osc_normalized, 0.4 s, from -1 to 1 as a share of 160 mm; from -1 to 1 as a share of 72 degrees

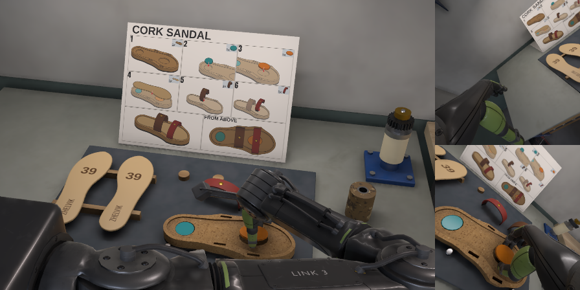R 464 -318 47, 2 0 -100, 100 0 2, 34, tips 15 21 124, 24 70 125, 7 70 126, -10 42 58, -22 40 52. L 409 340 268, 0 0 -100, -100 0 0, 96, tips 15 12 123, 21 -106 124, 4 -106 125, -13 -107 122, -28 -104 102. Base. Camera -274 -358 790, 80 12 -59, 16 -99 1

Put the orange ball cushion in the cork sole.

[0.000, 0.000, 0.000, 0.000, 0.000, 0.000, 0.25, -0.004, -0.061, 0.006, 0.001, 0.043, 0.006, 0.001, 0.042, 0.013, 0.000, 0.000, 0.000, 0.000, 0.000, 0.000, 0.000, 0.000, 0.000, 0.000, 0.000, 0.000, -1.00, 0.000, 0.000, 0.000, 0.000, 0.000, 0.000, 0.000, 0.000, 0.000, 0.000, 0.000, 0.000, 0.000, 0.000, 0.000, 0.000, 0.000, 0.000]
